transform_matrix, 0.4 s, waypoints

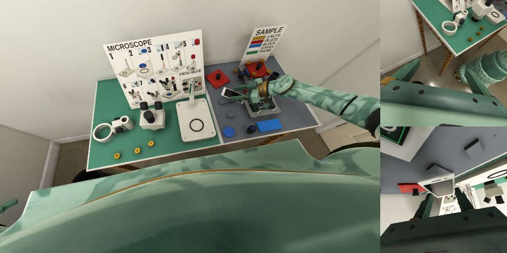R 476 -312 78, 44 66 -60, -83 56 0, 54. L 201 591 148, 53 -52 -67, -71 -71 -1, 110. Base. Camera 107 -11 619, 39 -8 -92, -19 -98 0
right matrix: -0.334 -0.832 0.443 0.476 -0.504 0.555 0.662 -0.312 -0.797 -0.002 -0.605 0.078; gripper: 0.054
left matrix: 0.468 -0.706 0.531 0.201 -0.474 -0.708 -0.523 0.591 0.746 -0.007 -0.666 0.148; gripper: 0.110
base: 0.000 0.000 0.000

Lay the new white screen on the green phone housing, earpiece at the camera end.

right matrix: -0.459 -0.439 0.773 0.472 -0.225 0.899 0.377 -0.345 -0.860 -0.001 -0.511 0.096; gripper: 0.049
left matrix: 0.463 -0.710 0.530 0.201 -0.483 -0.704 -0.521 0.591 0.743 -0.015 -0.669 0.148
